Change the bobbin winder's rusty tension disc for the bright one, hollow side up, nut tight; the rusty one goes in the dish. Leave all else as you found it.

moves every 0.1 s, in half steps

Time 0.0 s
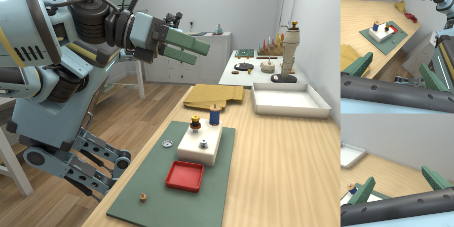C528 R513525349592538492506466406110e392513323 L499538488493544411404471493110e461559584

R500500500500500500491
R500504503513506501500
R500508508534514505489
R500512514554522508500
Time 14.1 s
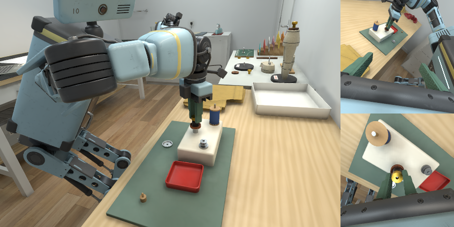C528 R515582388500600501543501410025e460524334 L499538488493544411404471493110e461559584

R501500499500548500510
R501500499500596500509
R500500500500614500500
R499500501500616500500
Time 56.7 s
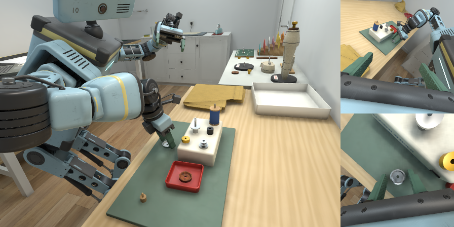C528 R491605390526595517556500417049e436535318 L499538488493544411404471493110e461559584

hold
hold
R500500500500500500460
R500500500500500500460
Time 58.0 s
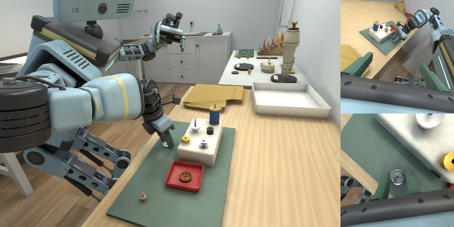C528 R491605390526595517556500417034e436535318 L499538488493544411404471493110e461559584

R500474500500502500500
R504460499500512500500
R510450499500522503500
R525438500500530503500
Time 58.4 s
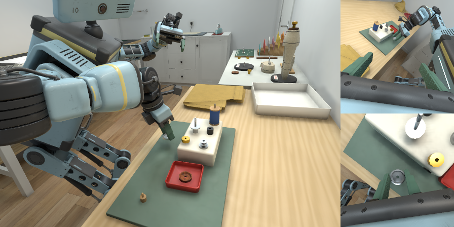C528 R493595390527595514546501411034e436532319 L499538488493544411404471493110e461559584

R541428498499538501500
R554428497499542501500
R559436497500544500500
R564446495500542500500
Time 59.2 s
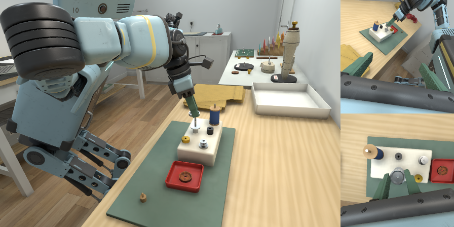C528 R516577388530595498492500400034e450512331 L499538488493544411404471493110e461559584

R507510499
R499508499
R499504499
R500500500
hold
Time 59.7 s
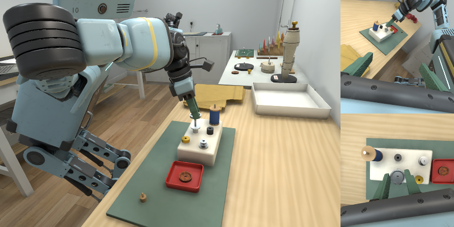C528 R516578388531595497491500400034e450512332 L499538488493544411404471493110e461559584

hold
R500502500
R500506500
R500510500
R500512500
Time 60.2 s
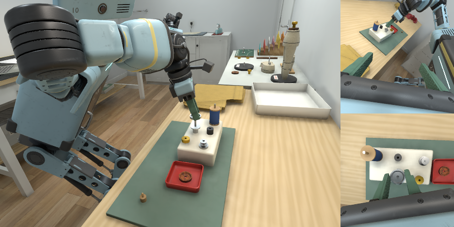C528 R516579388531595497491500400034e451512332 L499538488493544411404471493110e461559584

R500508500
hold
hold
R503504500500500514500e513504507
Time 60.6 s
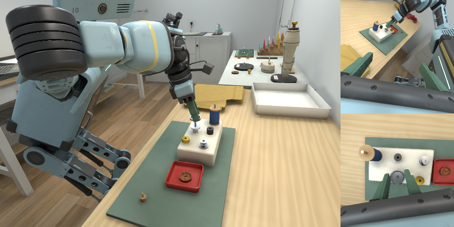C528 R516580388531595497491500400034e451512332 L499538488493544411404471493110e461559584

R504508499503500525500
R504512501503500520500
R503514500500500503500
R501520499498500484500
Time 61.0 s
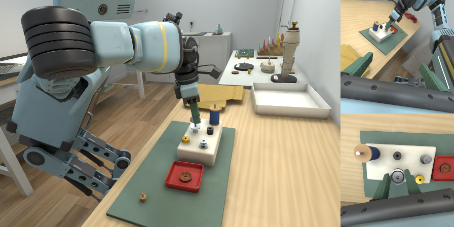C528 R516583388519598498491500400034e454513334 L499538488493544411404471493110e461559584

R499522499497500475500
R499520501498500482500
R499516501
R500510500
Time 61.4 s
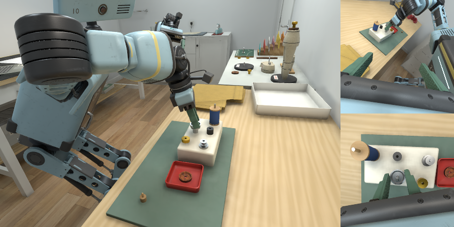C528 R516587388531595497491500400034e453515332 L499538488493544411404471493110e461559584

hold
hold
R500502500500500500512
hold
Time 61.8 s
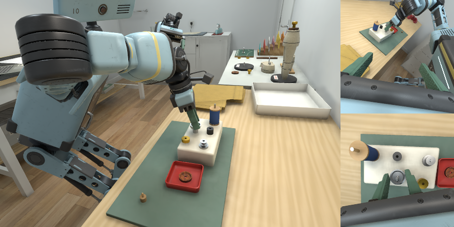C528 R516587388531595497491500400044e453515332 L499538488493544411404471493110e461559584

hold
hold
R500494500
R500482500
R500470500
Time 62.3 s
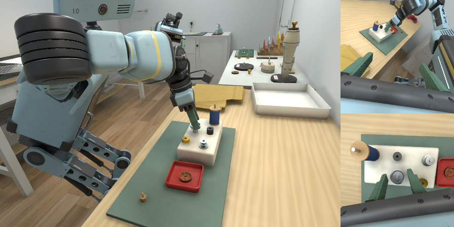C528 R516586388531595497491500400046e452515332 L499538488493544411404471493110e461559584

R499464499
R514476494500500500490
R542504488
R554524488500500497500
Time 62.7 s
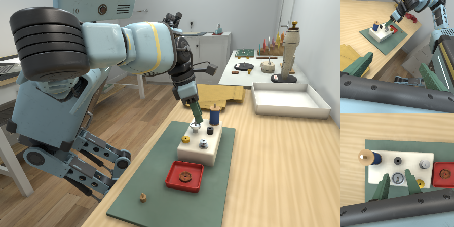C528 R520582387531595497491500400036e453513333 L498538488493544411404472493110e461559584

R544526490
R525516491
R510506496
hold
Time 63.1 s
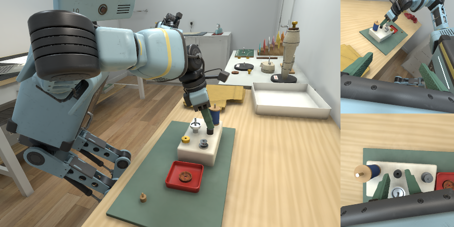C528 R526586385532595497491500400036e456514334 L499538488493544411404471493110e461559584

hold
R501512501
R501522501
R500526500
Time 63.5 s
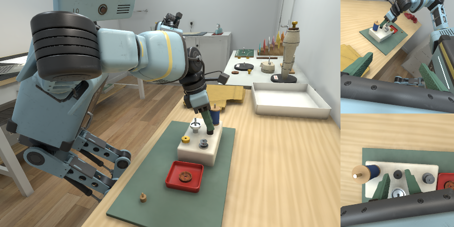C528 R527588385532595497491500400036e457515334 L499538488493544411404471493110e461559584

R500522500
R500514500
R500508500
hold
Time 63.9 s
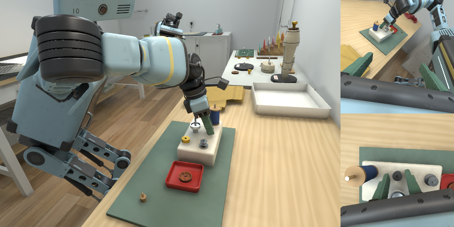C528 R527591385532595497491500400036e457516334 L499538488493544411404471493110e461559584

hold
R500500500500500500464
hold
hold
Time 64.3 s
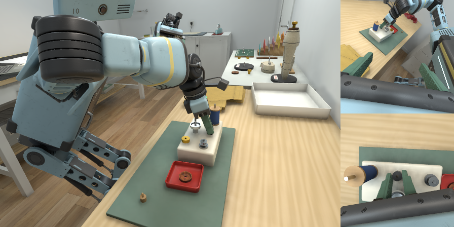C528 R527592385532595497491500400021e457516334 L499538488493544411404471493110e461559584

hold
hold
hold
R500488500
R499474501
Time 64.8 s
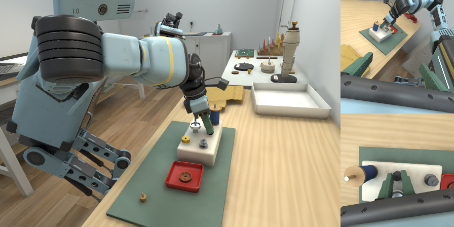C528 R527591385532595497491500400020e457516334 L499538488493544411404471493110e461559584

R496460501
R490448501
R473442507
R456446510e472490486
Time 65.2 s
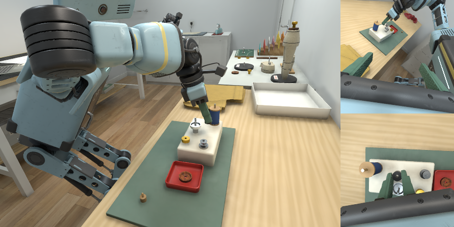C528 R524580386533595497491500400020e453512334 L499538488493544411404471493110e461559584

R452464512
R458488509
R475504506
R492510503
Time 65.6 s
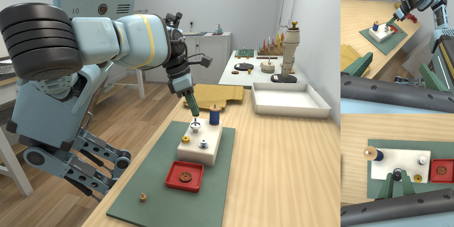C528 R515576388533595497491500400020e449512331 L499538488493544411404471493110e461559584

hold
hold
hold
R501504499
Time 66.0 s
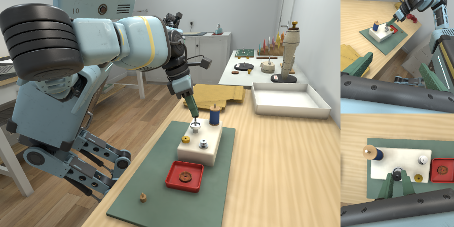C528 R515577388532595497491500400020e449512331 L499538488493544411404471493110e461559584

R503508500
R501510501
R500512500
hold
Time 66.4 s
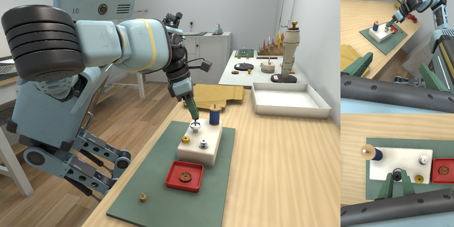C528 R515579388532595497491500400020e450512331 L499538488493544411404471493110e461559584

R500504500
hold
hold
R501502501501500504500
R504506501500500508500
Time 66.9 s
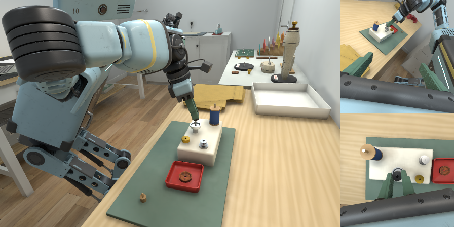C528 R515579388531595497491500400020e450513331 L499538488493544411404472493110e461559584

R504510499500500506500
R503514500
R500518500500500494500
R500520500500500492500
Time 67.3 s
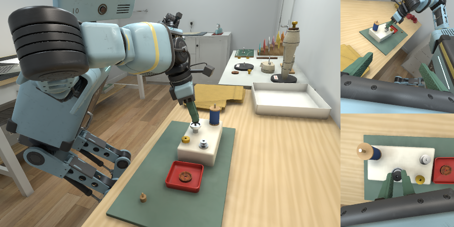C528 R515582388530595497491500400020e451513332 L499538488493544411404472493110e461559584

R500520500500500494500
R500516500
R500508500
hold
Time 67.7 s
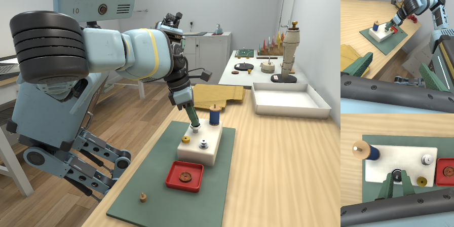C528 R515585388532595497491500400020e451514331 L499538488493544411404471493110e461559584

hold
R500500500500500500512
hold
hold
hold
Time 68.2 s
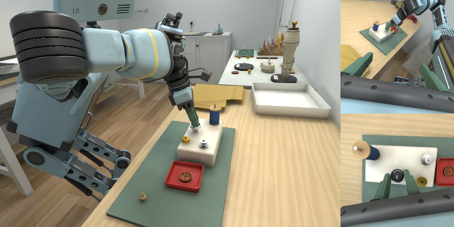C528 R515585388532595497491500400032e451514331 L499538488493544411404471493110e461559584

R500496500
R500488500
R500480500
R500474500
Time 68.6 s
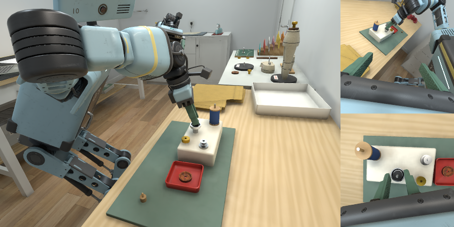C528 R515583388532595497491500400032e451513331 L499538488493544411404471493110e461559584

R493474493500496503506
R484478479499492510500
R474492463497486520500
R467506451496482524500
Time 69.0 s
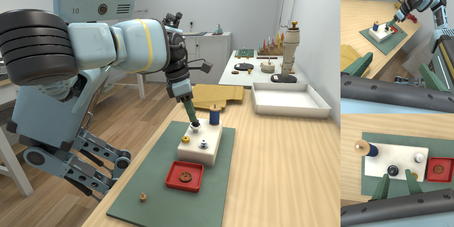C528 R512579384525597498497499400038e447514329 L499538488493544411404472493110e461559584

R469520452497480525500
R474530461499480527500
R483536475499482524500
R491532486499484521500
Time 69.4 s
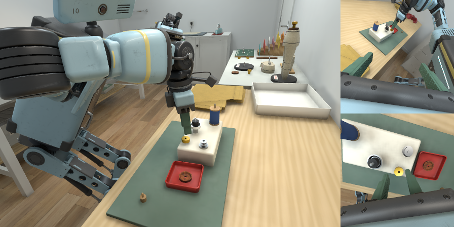C528 R506584376506600500512499401038e445519326 L499538488493544411404471493110e461559584

R497520494500488514500
R500510500
hold
hold
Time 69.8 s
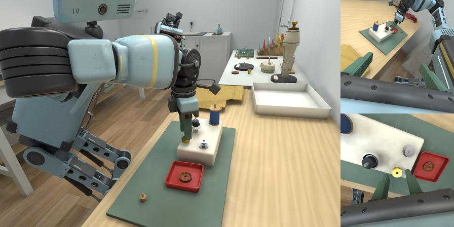C528 R506587375500600500518500402038e447519327 L499538488493544411404471493110e461559584

hold
R499512501
R497524500
R499526499
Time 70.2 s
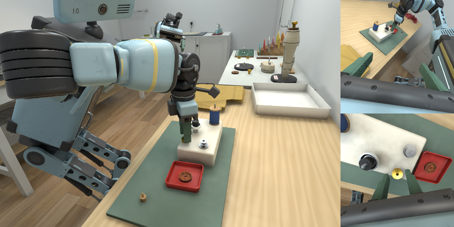C528 R505590375500600500518500402038e447519327 L499538488493544411404471493110e461559584

R500522500
R500516500e504512499
R500510500
hold
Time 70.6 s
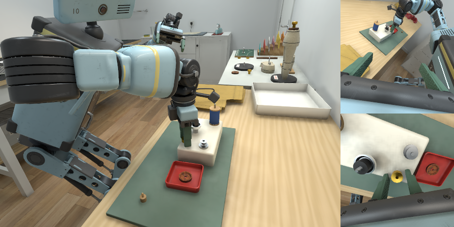C528 R505594375500600500518500402038e448521326 L499538488493544411404471493110e461559584

hold
R500500500500500500462
hold
hold
hold
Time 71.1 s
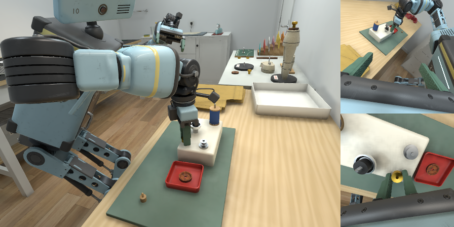C528 R505594375500600500518500402025e448521326 L499538488493544411404471493110e461559584

hold
hold
R500488500
R501474501500498500500
R509460514500490500500
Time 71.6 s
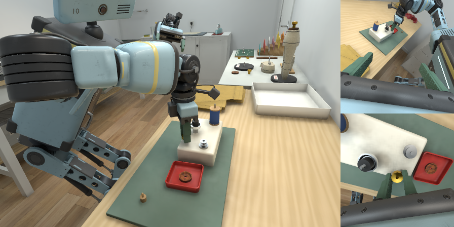C528 R506590375500600500519500402025e447521326 L499538488493544411404471493110e461559584

R517450528500480500500
R529444542499472501500
R534444551500468500500
R531464548500470500500
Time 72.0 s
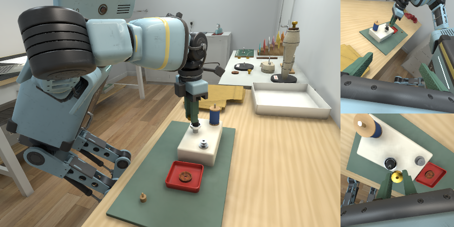C528 R512578385500600500539500408025e454513333 L499538488493544411404471493110e461559584

R526488537500476500500
R514504520
R503508506501496499500
R499506499
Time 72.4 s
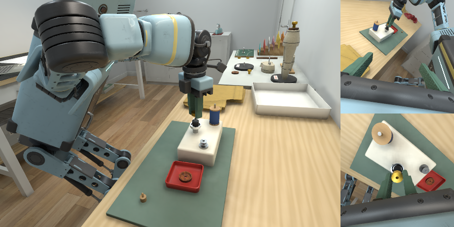C528 R515579388500600500547500412025e458511337 L499538488493544411404471493110e461559584

hold
hold
hold
R500502500
R501508501
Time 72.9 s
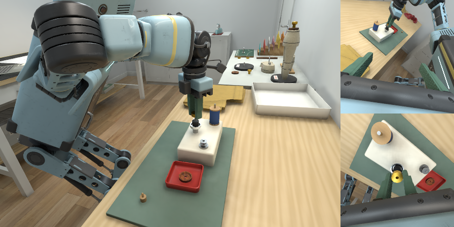C528 R515579388500600500547500412025e458512337 L499538488493544411404471493110e461559584

R501516501
R500518500
R500512500
R500504500
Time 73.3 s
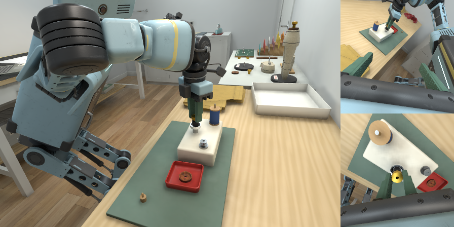C528 R515582388500600500547500412025e459512337 L499538488493544411404472493110e461559584

hold
hold
R500504500500548500500
R500504500501596501500
R500504500501614501500
